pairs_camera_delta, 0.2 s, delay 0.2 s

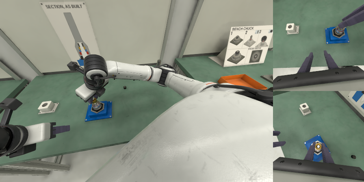R -232 42 483, -42 43 80, 49 -64 60, 27. L -330 168 390, -11 29 95, 97 -19 17, 49. Base. Camera 1300, 0 -68 -73

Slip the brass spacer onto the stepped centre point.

R: position x=+0 y=+6 z=+7 grip=-27 | L: position x=+0 y=+0 z=+0 | base forward=+0 left=+0 turn_left=+0.0
